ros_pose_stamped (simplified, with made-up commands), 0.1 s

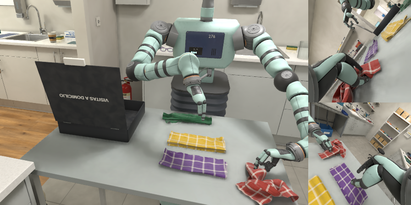R 525 14 183, -4 17 -98, 97 25 0, 13, tips 13 22 105, 13 57 105, 6 37 62. L 590 237 25, 24 -50 -83, -21 81 -55, 12, tips 13 -22 104, 13 -57 105, 6 -37 62. Base. Camera 1310 -9 598, -89 -18 -43, -20 98 1
right_pose: {position: {x: 0.5248, y: 0.0144, z: 0.1830}, orientation: {x: -0.608, y: -0.789, z: -0.055, w: 0.068}}
right_gripper: {position: 0.0125}
right_thumb: {thumb_x: 0.0126, thumb_y: 0.0218, thumb_z: 0.1048}
right_index: {index_x: 0.0126, index_y: 0.0569, index_z: 0.1054}
right_middle: {middle_x: 0.0057, middle_y: 0.0370, middle_z: 0.0622}
left_pose: {position: {x: 0.5896, y: 0.2367, z: 0.0252}, orientation: {x: -0.136, y: 0.947, z: -0.277, w: 0.085}}
left_gripper: {position: 0.0122}
left_thumb: {thumb_x: 0.0126, thumb_y: -0.0221, thumb_z: 0.1042}
left_index: {index_x: 0.0126, index_y: -0.0568, index_z: 0.1050}
left_middle: {middle_x: 0.0055, middle_y: -0.0370, middle_z: 0.0618}
base: {forward: 0.0000, left: 0.0000, turn_left: 0.000}

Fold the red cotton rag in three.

right_pose: {position: {x: 0.5247, y: 0.0146, z: 0.1831}, orientation: {x: -0.608, y: -0.789, z: -0.055, w: 0.068}}
right_gripper: {position: 0.0126}
right_thumb: {thumb_x: 0.0125, thumb_y: 0.0211, thumb_z: 0.1046}
right_index: {index_x: 0.0127, index_y: 0.0570, index_z: 0.1054}
right_middle: {middle_x: 0.0056, middle_y: 0.0370, middle_z: 0.0623}
left_pose: {position: {x: 0.5895, y: 0.2279, z: 0.0267}, orientation: {x: -0.136, y: 0.947, z: -0.277, w: 0.086}}
left_gripper: {position: 0.0123}
left_thumb: {thumb_x: 0.0125, thumb_y: -0.0220, thumb_z: 0.1043}
left_index: {index_x: 0.0126, index_y: -0.0576, index_z: 0.1056}
left_middle: {middle_x: 0.0055, middle_y: -0.0374, middle_z: 0.0610}
base: {forward: 0.0001, left: 0.0000, turn_left: 0.000}
